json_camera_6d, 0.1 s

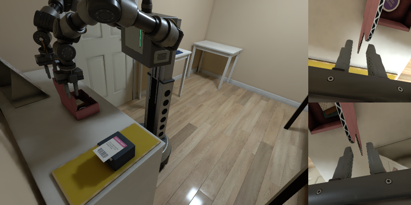R -585 -156 897, -11 84 53, -69 32 -65, 26. L -397 -42 755, -11 84 53, 69 -32 65, 26. Base. Camera 1407, 9 -83 -55
{"right": {"position": [-0.585, -0.156, 0.897], "rotation": [0.720, 0.436, -0.541, -0.686, 0.324, -0.652], "gripper": 0.026}, "left": {"position": [-0.397, -0.042, 0.755], "rotation": [-0.718, -0.438, 0.541, 0.687, -0.318, 0.654], "gripper": 0.026}, "base": [0.000, 0.000, 0.000]}

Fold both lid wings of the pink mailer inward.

{"right": {"position": [-0.587, -0.145, 0.904], "rotation": [0.719, 0.436, -0.541, -0.686, 0.322, -0.652], "gripper": 0.026}, "left": {"position": [-0.399, -0.030, 0.763], "rotation": [-0.718, -0.438, 0.540, 0.686, -0.317, 0.655], "gripper": 0.026}, "base": [0.000, 0.000, 0.000]}
